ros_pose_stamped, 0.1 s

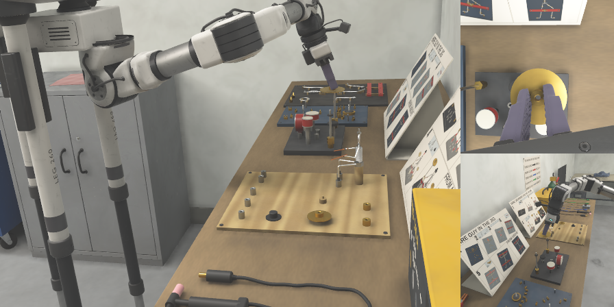R 743 297 182, 33 8 -94, 24 -97 0, 16. Base. Camera 854 -1147 521, -26 90 -34, 97 25 -8
pose: {position: {x: 0.7435, y: 0.2974, z: 0.1816}, orientation: {x: -0.978, y: -0.117, z: -0.170, w: 0.020}}
gripper: {position: 0.0161}
base: {forward: 0.0000, left: 0.0000, turn_left: 0.000}

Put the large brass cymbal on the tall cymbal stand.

pose: {position: {x: 0.7417, y: 0.3568, z: 0.1876}, orientation: {x: -0.978, y: -0.117, z: -0.173, w: 0.022}}
gripper: {position: 0.0000}
